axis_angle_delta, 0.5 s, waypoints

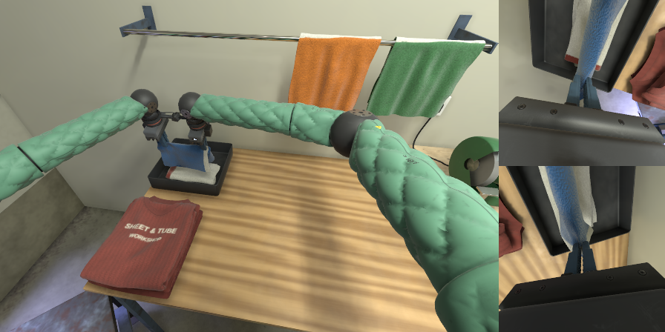R 894 188 978, 24 -3 -97, 96 -14 25, 5. L 917 353 978, 25 -4 -97, -96 14 -25, 8. Base. Head 0 41. Camera 153 6 1532, 75 0 -67, 0 -100 0

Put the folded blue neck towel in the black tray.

right position: -6.3 1.0 1.8; rotation: 0.01 1.00 0.00 3.2; gripper: 0.7
left position: -6.3 1.0 1.8; rotation: 0.11 0.99 -0.01 3.1; gripper: 0.4
head: 0.2 0.1
